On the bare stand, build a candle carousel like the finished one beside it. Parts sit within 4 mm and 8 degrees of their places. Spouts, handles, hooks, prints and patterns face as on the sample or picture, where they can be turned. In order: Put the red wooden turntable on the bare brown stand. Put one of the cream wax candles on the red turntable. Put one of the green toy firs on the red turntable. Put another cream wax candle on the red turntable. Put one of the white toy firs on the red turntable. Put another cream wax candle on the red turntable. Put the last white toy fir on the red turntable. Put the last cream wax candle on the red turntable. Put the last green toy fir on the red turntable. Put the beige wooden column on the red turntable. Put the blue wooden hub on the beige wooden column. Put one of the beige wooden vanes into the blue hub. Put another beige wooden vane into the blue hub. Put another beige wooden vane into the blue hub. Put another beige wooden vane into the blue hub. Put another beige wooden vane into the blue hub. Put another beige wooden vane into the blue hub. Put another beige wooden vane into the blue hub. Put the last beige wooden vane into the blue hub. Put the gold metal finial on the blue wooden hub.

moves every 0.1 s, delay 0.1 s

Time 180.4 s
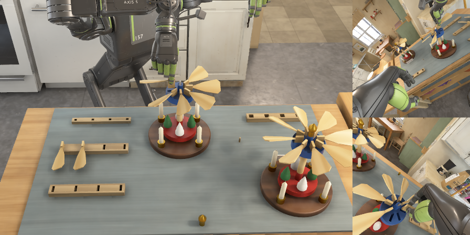C541 R496693506501600494497494400000t514540624i516555625m507545562r490542556l478542551e419644524 L565677587500600499494501600033t515477624i524429625m506430626r490460566l479461560e588679664

hold
R498500501498502499500
R496502500496504498500
R496503500
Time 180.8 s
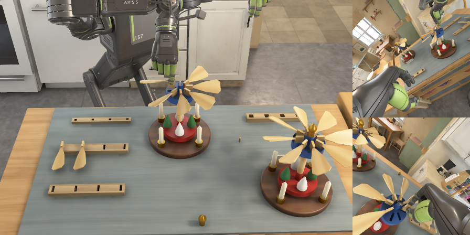C541 R496693506502600492495492400000t514540624i516555625m507545562r490542556l478542551e420644524 L566678587500600499494501600033t515477624i524429625m506430626r490460566l479461560e588679664

R497504500
R498504501t504513495r500501499
R499503501
R499503500
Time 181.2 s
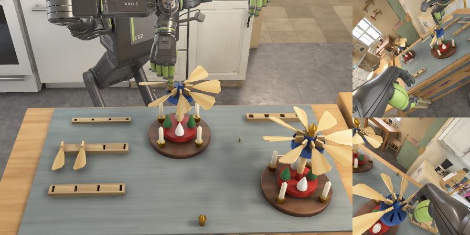C541 R495695506503600490494491401000t515539624i516555625m507545562r490542556l478542551e420644523 L566678587500600499494501600033t515477624i524429625m506430626r490460566l479461560e588679664

R499505500
R498507500
R498508501
R499507501
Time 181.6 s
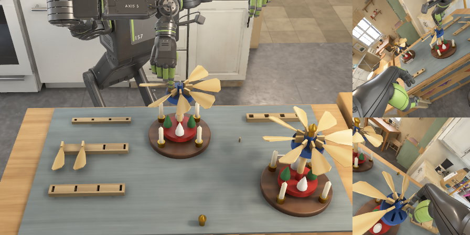C541 R495697506503599490494490401000t515540624i516555625m507545562r490543556l478542551e420645523 L566678587500600499494501600033t515477624i524429625m506430626r490460566l479461560e588679664

hold
hold
hold
R498505500t504519492i504480490
